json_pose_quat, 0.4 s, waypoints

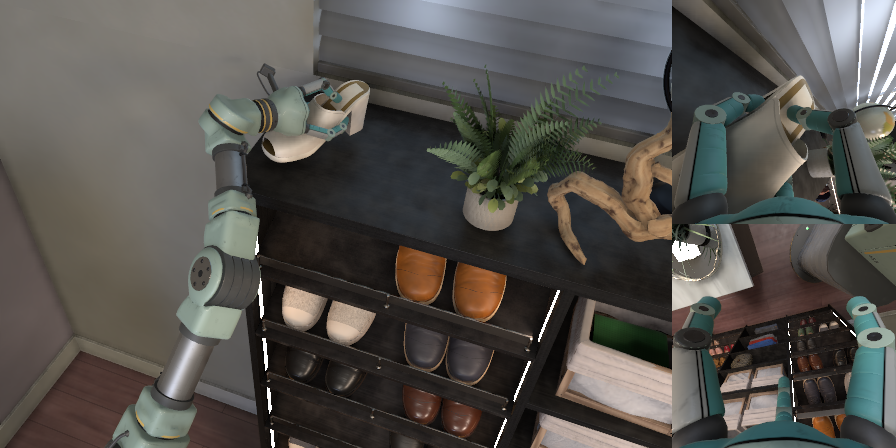R 302 -215 1503, 0 0 -100, 0 100 0, 142, tips 0 -82 147, 71 41 147, -71 41 147. L 578 600 1661, 96 18 -22, 22 4 98, 37, tips 0 12 142, 29 -16 145, -29 -16 144. Camera 118 -367 2396, 31 64 -70, 91 -41 3
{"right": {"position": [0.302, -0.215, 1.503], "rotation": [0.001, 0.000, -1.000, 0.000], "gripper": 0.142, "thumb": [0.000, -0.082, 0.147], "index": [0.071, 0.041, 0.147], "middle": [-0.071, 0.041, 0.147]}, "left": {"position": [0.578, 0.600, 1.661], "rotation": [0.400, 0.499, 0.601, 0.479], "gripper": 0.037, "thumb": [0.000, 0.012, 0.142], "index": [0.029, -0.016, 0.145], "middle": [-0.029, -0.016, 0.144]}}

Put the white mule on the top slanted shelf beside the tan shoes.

{"right": {"rotation": [0.000, 0.000, -1.000, 0.000]}, "left": {"position": [0.550, 0.592, 1.665], "rotation": [0.387, 0.493, 0.617, 0.475], "gripper": 0.022, "thumb": [0.000, 0.001, 0.135], "index": [0.006, -0.001, 0.133], "middle": [-0.008, -0.003, 0.136]}}
